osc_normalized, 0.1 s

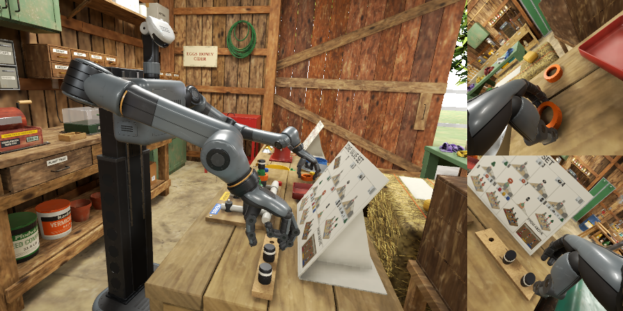R 668 -404 116, 0 0 -100, 91 40 0, 45, tips 16 16 124, 26 77 125, 6 77 125, -13 40 67. L 654 404 19, 0 1 -100, -97 -24 0, 51, tips 16 -12 123, 27 -80 125, 6 -80 124, -13 -41 61. Base. Camera 784 -913 431, -36 90 -25, 92 38 4

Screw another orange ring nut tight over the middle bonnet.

[0.000, 0.000, 0.000, 0.000, 0.000, 0.000, 0.07, 0.000, 0.000, 0.000, 0.000, 0.000, 0.000, 0.000, 0.000, 0.000, 0.000, 0.000, 0.000, 0.001, 0.002, 0.001, 0.000, 0.000, 0.000, 0.24, 0.000, 0.000, 0.000, 0.000, 0.000, 0.000, 0.000, 0.000, 0.000, 0.000, -0.006, -0.012, 0.000, 0.000, 0.000]
